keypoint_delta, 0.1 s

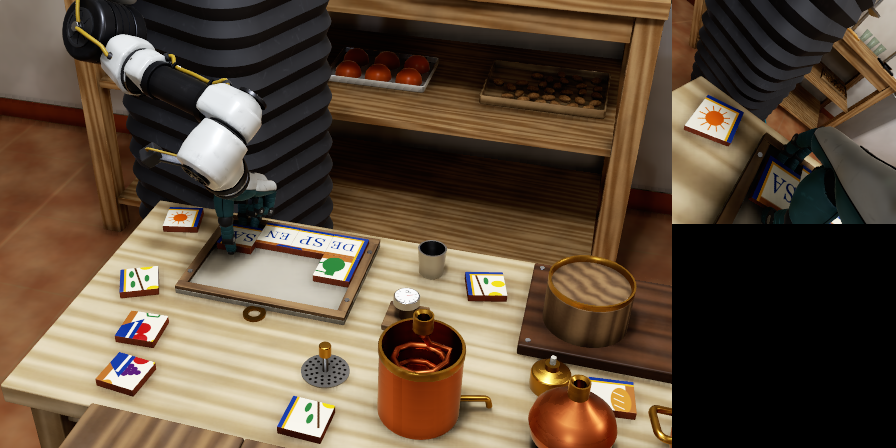R -150 796 1167, 0 100 0, 30 0 95, 51, tips 15 12 124, 24 78 125, 6 78 125, -10 43 56, -22 42 50. Base. Camera 1579, 0 56 83, 100 0 0

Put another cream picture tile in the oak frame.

R500501498498500497501500506t500498500i500502500m500502500r500500500l500500500 B500500500
